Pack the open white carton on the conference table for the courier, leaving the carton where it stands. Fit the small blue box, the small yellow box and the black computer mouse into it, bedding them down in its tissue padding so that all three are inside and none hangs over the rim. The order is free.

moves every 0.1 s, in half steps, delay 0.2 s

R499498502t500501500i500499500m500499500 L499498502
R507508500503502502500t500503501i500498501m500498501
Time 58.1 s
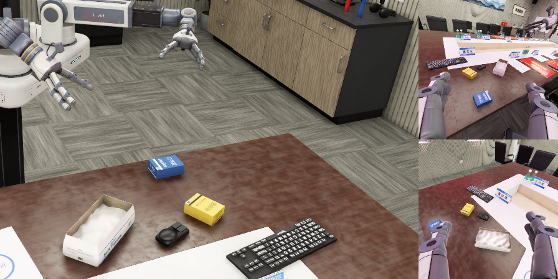C529 R429669598582554480483490402126t500425646i512574647m488574647e372644633 L496686724497534406401488499126t500575645i512426647m488426647e473666784

R520524500508506503500t500510504i500492503m500492503
R541546498514510508500t500504501i500497501m500497501
R558566495519516511500t500509503i500493502m500493502
R570580496521520515500t500514503i500489503m500489503
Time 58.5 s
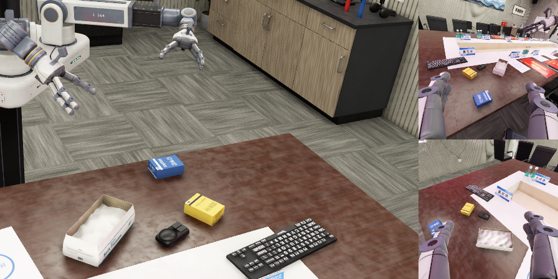C529 R432673598580557480480493402122t500431648i512569648m488569648e374645633 L496686724497534406401488499126t500575645i512426647m488426647e473666784

R575588495520520517500t500495498i500504498m500504498
R578590494517520517500t500497499i500502499m500502499
R578592494516520516500t500488496i500508497m500508497
R578592497514520515500t500494497
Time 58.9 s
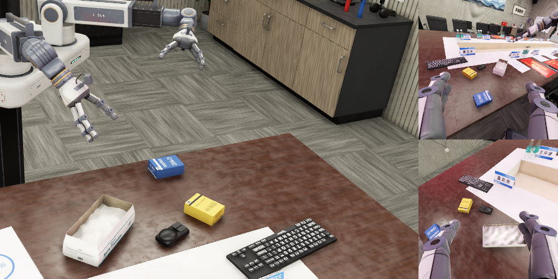C529 R447692597570568479467505406113t500436649i512566649m488566649e390653631 L496686724497534406401488499126t500575645i512426647m488426647e473666784

R580590496511520515500
R578590494508518516500i500502499m500502499
R578592494505516514500
R577592496503516512500
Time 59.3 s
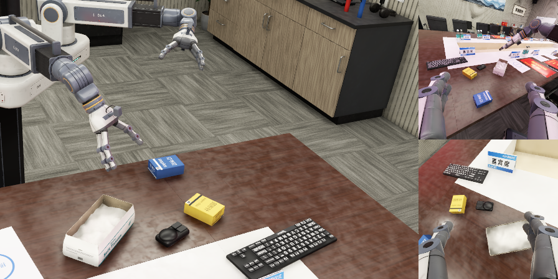C529 R465712595558578477453510412126t500428646i512571647m488571647e411664629 L496686724497534406401488499126t500575645i512426647m488426647e473666784

R577592496501516513500
R578592494499514512500
R578592494497512510500
R572586495497510508500
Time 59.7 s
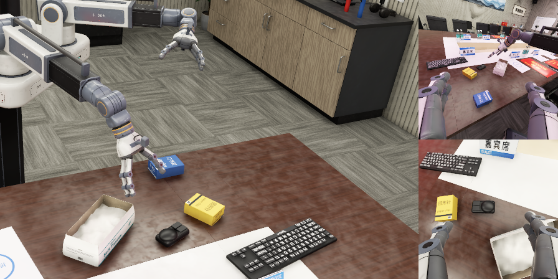C529 R481733594547584473442506419126t500428645i512571647m488571647e432678628 L496686724497534406401488499126t500575645i512426647m488426647e473666784

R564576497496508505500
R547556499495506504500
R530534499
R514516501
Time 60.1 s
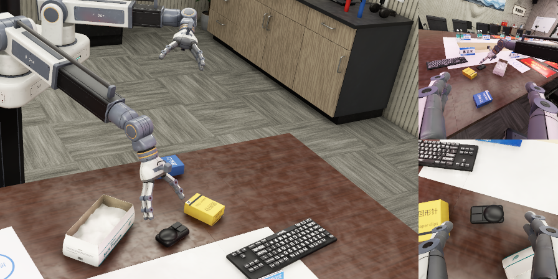C529 R496752593540586468437501423126t500428645i512571647m488571647e451693627 L496686724497534406401488499126t500575645i512426647m488426647e473666784

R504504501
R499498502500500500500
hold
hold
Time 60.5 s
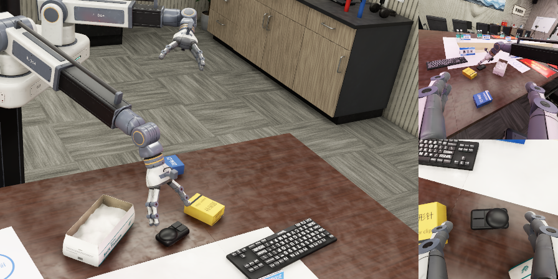C529 R500756593540586467436500423126t500428645i512571647m488571647e456698628 L496686724497534406401488499126t500575645i512426647m488426647e473666784

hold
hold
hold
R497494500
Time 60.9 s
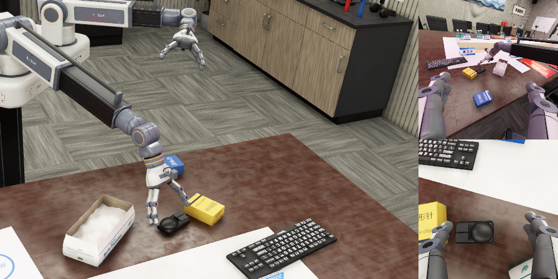C529 R499756593539586467436500423126t500428645i512571647m488571647e456698628 L496686724497534406401488499126t500575645i512426647m488426647e473666784

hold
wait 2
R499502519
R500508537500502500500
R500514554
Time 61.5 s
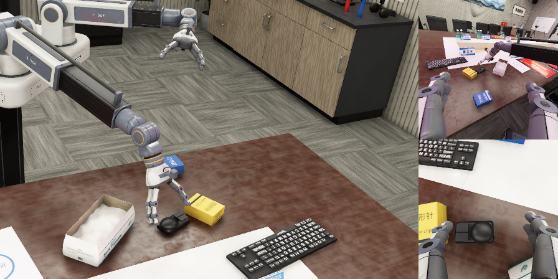C529 R499755593539586467436500423126t500428645i512571647m488571647e456697628 L496686724497534406401488499126t500575645i512426647m488426647e473666784

R501520557500504500500t500503500i500496500m500496500
R504530542t500506502i500496501m500496501
R508538516t500502500i500498500m500498500
R510544500t500506502i500496501m500496501
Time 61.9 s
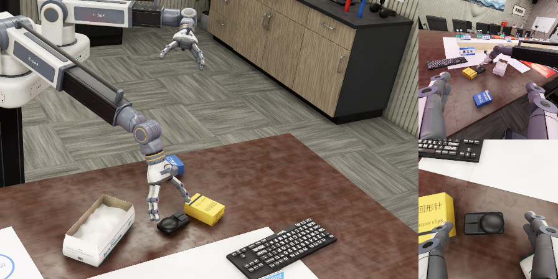C529 R500759603539586466435500424125t500428645i512570647m488570647e456700637 L496686724497534406401488499126t500575645i512426647m488426647e473666784

R510544493t500499500i500501500m500501500
R507536493t500505501i500496501m500496501
R505524494t500497499i500501499m500501499
R501510496
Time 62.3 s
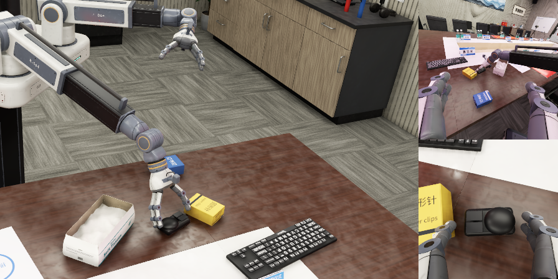C529 R502768604539586466434500425116t500433647i512567648m488567648e458708638 L496686724497534406401488499126t500575645i512426647m488426647e473666784

hold
Rt500499499
R499496502t500504500i500496500m500496500
Rt500513500i500488500m500488500
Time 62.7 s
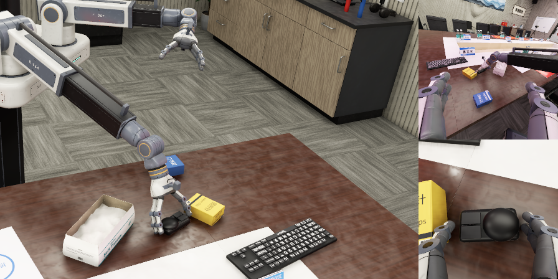C529 R503772603539586466434500425120t500431646i512567647m488567647e459712637 L496686724497534406401488499126t500575645i512426647m488426647e473666784

Ri500488500m500488500
Rt500509500i500490500m500490500
Rt500499500i500499500m500498500
Rt500506502i500493501m500493501
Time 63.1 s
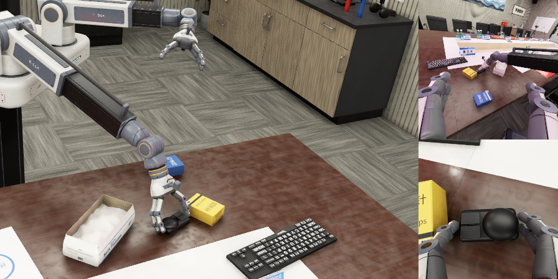C529 R503772603539586466434500425102t500440646i512558647m488558646e459711637 L496686724497534406401488499126t500575645i512426647m488426647e473666784

Rt500516503i500487502m500487502
Rt500520502i500485501m500485501
Rt500521501i500482500m500482500
Rt500523500
hold
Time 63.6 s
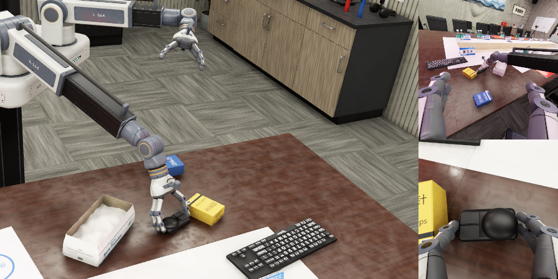C529 R503772603539586466434500425099t500440646i512556647m488556647e459711637 L496686724497534406401488499126t500575645i512426647m488426647e473666784

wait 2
R496486499498508499500
R491474499498516499500
R488476496500524497500
R487488493501532498500
R486494492500536500500
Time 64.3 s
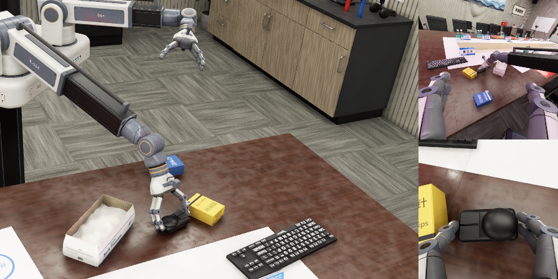C529 R502770603537586464430500429099t500440646i512556647m488556646e459710638 L496686724497534406401488499126t500575645i512426647m488426647e473666784

R486494492500538500500
R486496492500538500500
R486496492500536500500
R486496492500536500500
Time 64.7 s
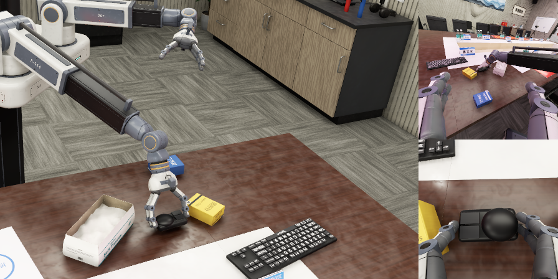C529 R499769601527586456414501449099t500440646i512556647m488556646e462709640 L496686724497534406401488499126t500575645i512426647m488426647e473666784

R486496492500536500500
R487500493500534500500
R487504493500530500500
R491510496499522502500
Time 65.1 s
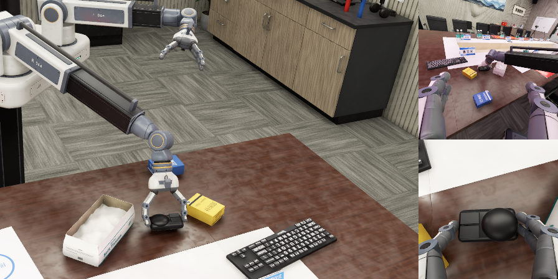C529 R496769599514586451404501474099t500440646i512556647m488556646e466709641 L496686724497534406401488499126t500575645i512426647m488426647e473666784

R495516496499512502500
R498510499500506500500
R497502500
hold
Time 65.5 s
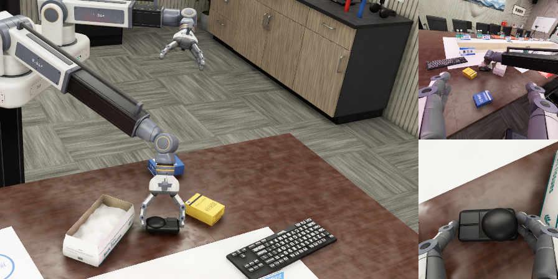C529 R494771597505586449401500490099t500440646i512556647m488556646e470711641 L496686724497534406401488499126t500575645i512426647m488426647e473666784

hold
Rt500516501i500487501m500487501
Rt500505501i500496501m500496501
Rt500499500i500501500m500501500
Rt500498500i500502500m500502500
Rt500497500i500503500m500503500
Rt500497500i500504500m500504500
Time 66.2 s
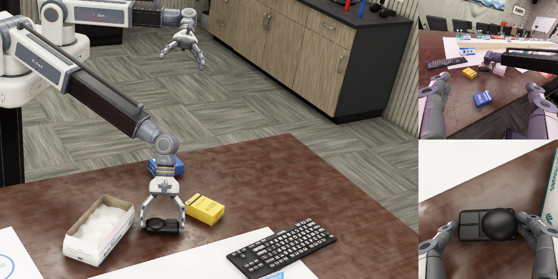C529 R494772597505586449400500491103t500437646i512558647m488558646e470712641 L496686724497534406401488499126t500575645i512426647m488426647e473666784

Rt500494500i500508500m500510500
Rt500496500m500510500
Rt500498500m500508500
Rt500501500m500501500
R500492500m500498500
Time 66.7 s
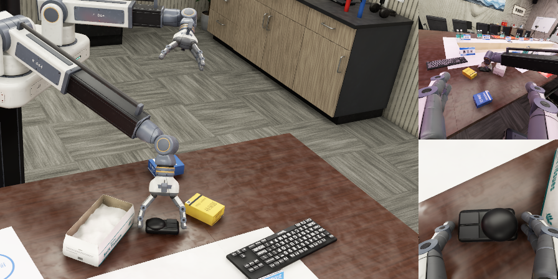C529 R494772597505586449400500491119t500431646i512566647m488568646e470712641 L496686724497534406401488499126t500575645i512426647m488426647e473666784

R499474502m500497500
R497450500500498500500t500505500i500496500m500496500
R497432500503492502500t500512500i500488500m500489500
R496428499507482507500i500488500m500488500
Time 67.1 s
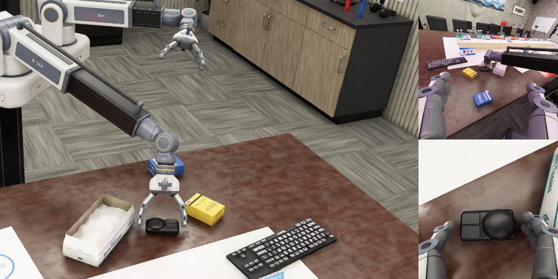C529 R494769597505586449400500491117t500433646i512566647m488567647e470710641 L496686724497534406401488499126t500575645i512426647m488426647e473666784

R494448498515464513500t500508500i500488500m500488500
R492474497522446518500t500505500i500495500m500490500
R491492496522438518500t500504500i500495500m500495500
R491496496521434512500t500506500i500496500m500496500
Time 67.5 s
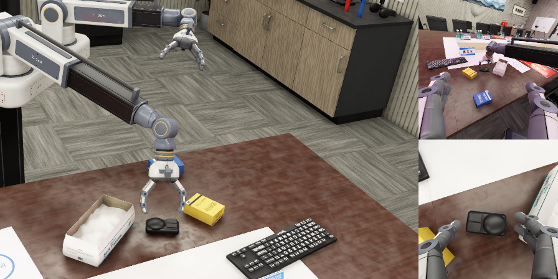C529 R493757597508590457404495471091t500445646i512553647m488553647e468698638 L496686724497534406401488499126t500575645i512426647m488426647e473666784

R489496495517432507500t500500501i500495500m500496500
R489496495515430503500t500499500i500498500m500499500
R490496497512430497500t500500499i500498500m500498500
R490496497509430491500t500510499i500493500m500493500
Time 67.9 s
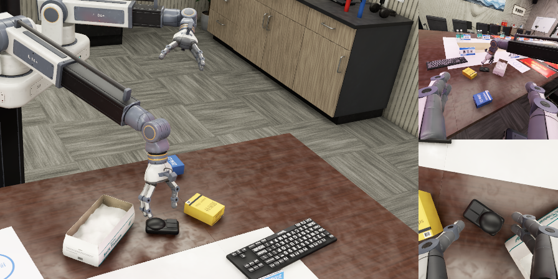C529 R492757597517596476430494428083t500448646i512548647m488548647e463694627 L496686724497534406401488499126t500575645i512426647m488426647e473666784

R490496497504430488500t500503500i500501500m500501500
R490498497502432484500i500502500
R490498497498440482500m500504500
R491498496496450482500
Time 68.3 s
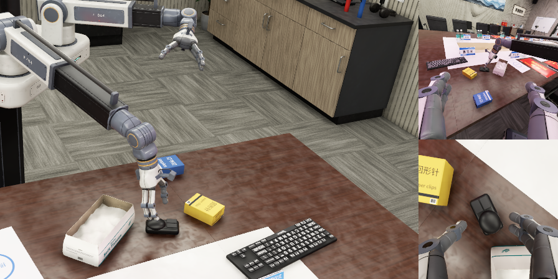C529 R491757596531595493475502403076t500453646i512545647m488545647e454694618 L496686724497534406401488499126t500575645i512426647m488426647e473666784

R494498498497466488500
R496498499497480493500
hold
R497496500498498499500
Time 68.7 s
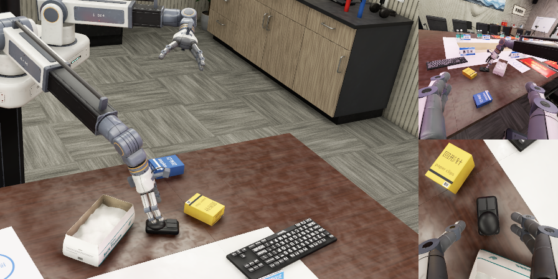C529 R489757596542591503507500400080t500451646i512547647m488548647e447696612 L496686724497534406401488499126t500575645i512426647m488426647e473666784

hold
hold
hold
R505510504
R511526505t500504500i500497500m500497500
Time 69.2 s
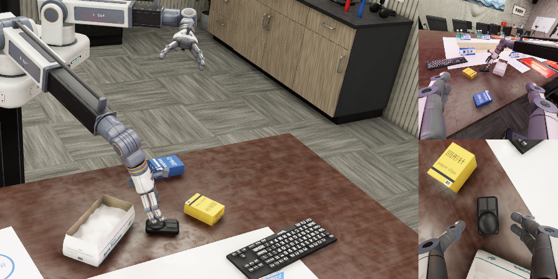C529 R489757596542590503509500400080t500451646i512547647m488548647e446696612 L496686724497534406401488499126t500575645i512426647m488426647e473666784

R514536505503500500500t500506500i500496500m500496500
R515540503t500503500i500497500m500497500
R513540502t500506500i500495500m500495500
R510538503t500499500i500499500m500499500
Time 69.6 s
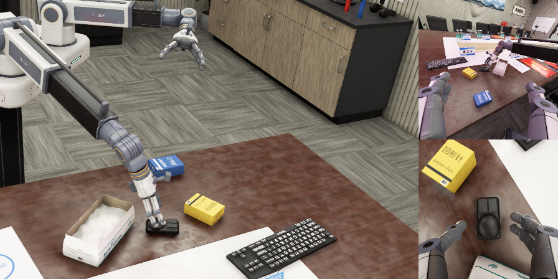C529 R491762596542590504509500400075t500454646i512546647m488546647e448700611 L496686724497534406401488499126t500575645i512426647m488426647e473666784

R508530503t500505500i500496500m500495500
R506520502t500497500i500502500m500502500
R502508501m500502500
hold
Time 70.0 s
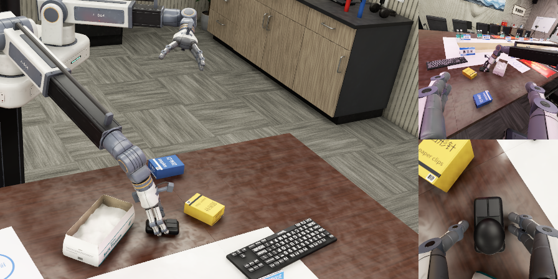C529 R494770597542590504509501400069t500457646i512542647m488543647e451708611 L496686724497534406401488499126t500575645i512426647m488426647e473666784

hold
Rt500509500i500491500m500491500
Rt500511500i500488500m500488500
Rt500511500i500488500m500488500
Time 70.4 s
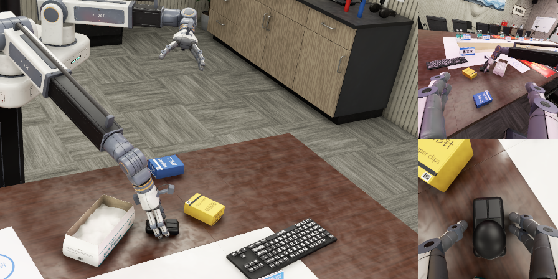C529 R494772597542590504509501400072t500455646i512544647m488544647e451709611 L496686724497534406401488499126t500575645i512426647m488426647e473666784

Rt500502500i500498500m500498500
Rt500507498i500496499m500496499
Rt500516496i500490498m500490498
Rt500520495i500486497m500486497
Ri500485497m500486497
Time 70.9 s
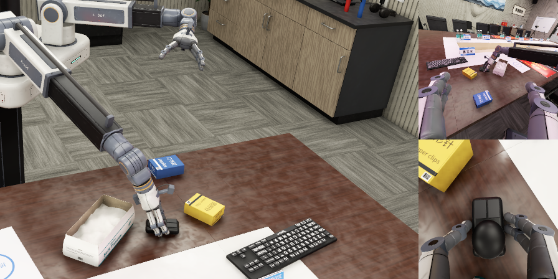C529 R494772597542590504509501400055t500463646i512535647m488535647e451709611 L496686724497534406401488499126t500575645i512426647m488426647e473666784

Rt500520495i500482497m500483497
Ri500483497
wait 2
R499478502
R496456502
R493428500
